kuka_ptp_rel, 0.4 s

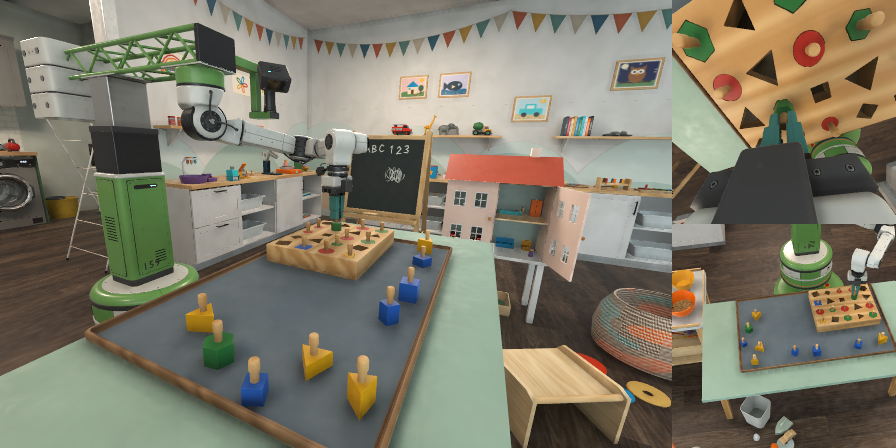R joints -69 78 87 104 -79 -95 -21, 752 120 847, 0 -1 -100, -22 -97 1, 12. Torso joints 321. Base. Camera 1152 -730 1050, -41 88 -24, 90 43 3

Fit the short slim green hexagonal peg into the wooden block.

PTP_REL {A1 -0.21, A2 -1.97, A3 1.73, A4 -0.71, A5 2.35, A6 1.36, A7 0.70}
GRIP(0.0)
